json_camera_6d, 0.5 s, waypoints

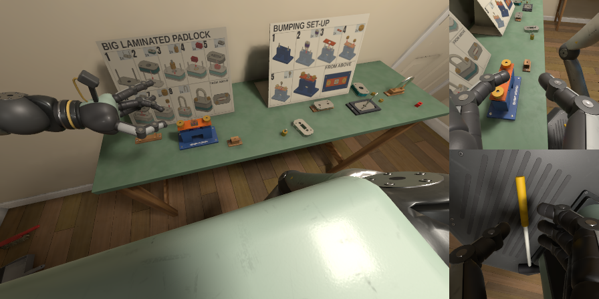R 53 545 796, -2 54 84, 72 59 -37, 34, tips 0 -27 145, 23 24 146, 0 25 146, -23 25 146. L -169 -86 384, 89 -8 45, 31 83 -47, 36, tips 0 28 145, 23 -103 129, 0 -26 146, -23 -98 133. Base. Head -16 58. Camera 1337, 0 -52 -85
{"right": {"position": [0.053, 0.545, 0.796], "rotation": [0.697, -0.593, 0.404, 0.717, 0.594, -0.365], "gripper": 0.034, "thumb": [0.000, -0.027, 0.145], "index": [0.023, 0.024, 0.146], "middle": [0.000, 0.025, 0.146], "ring": [-0.023, 0.025, 0.146]}, "left": {"position": [-0.169, -0.086, 0.384], "rotation": [0.332, -0.554, -0.763, 0.313, 0.828, -0.465], "gripper": 0.036, "thumb": [0.000, 0.028, 0.145], "index": [0.023, -0.103, 0.129], "middle": [0.000, -0.026, 0.146], "ring": [-0.023, -0.098, 0.133]}, "base": [0.000, 0.000, 0.000], "head": [-0.286, 1.021]}

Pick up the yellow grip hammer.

{"right": {"position": [0.053, 0.554, 0.810], "rotation": [0.697, -0.593, 0.405, 0.717, 0.594, -0.365], "gripper": 0.034, "thumb": [0.000, -0.027, 0.146], "index": [0.023, 0.025, 0.146], "middle": [0.000, 0.025, 0.146], "ring": [-0.023, 0.025, 0.146]}, "left": {"position": [-0.170, -0.085, 0.384], "rotation": [0.333, -0.554, -0.763, 0.312, 0.828, -0.465], "gripper": 0.036, "thumb": [0.000, 0.027, 0.145], "index": [0.023, -0.103, 0.129], "middle": [0.000, -0.026, 0.146], "ring": [-0.023, -0.102, 0.129]}, "base": [0.000, 0.000, 0.000], "head": [-0.284, 1.019]}
